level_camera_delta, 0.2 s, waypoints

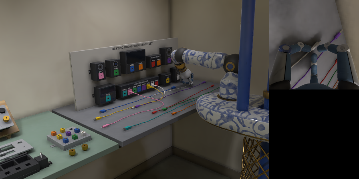R 410 508 1984, 45 81 38, 87 -30 -39, 19, tips 0 -18 132, 15 9 132, -15 9 132. Base. Camera 526, -1 26 97, 100 5 0

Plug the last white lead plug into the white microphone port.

R502510502500500500501t500501500i500500500m499500500 B500500500
